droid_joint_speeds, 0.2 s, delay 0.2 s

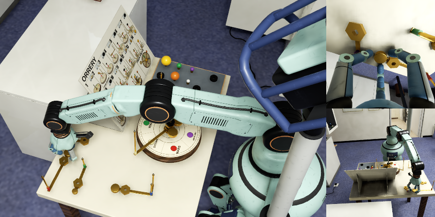R joints -16 68 43 -4 59 -70, 649 195 16, 4 -1 -100, 2 100 -1, 40, tips 0 -28 146, 25 14 146, -24 14 146. Torso joints 277. Base. Camera 113 698 1265, 19 -54 -82, -92 -38 4

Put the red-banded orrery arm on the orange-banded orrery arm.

[0.00, 0.00, -0.01, 0.00, 0.00, 0.00, 0.84, 0.000, 0.055, 0.000, -0.043, -0.023, 0.002, 0.051, -0.025, 0.000, 0.000, 0.000, 0.000, 0.00]
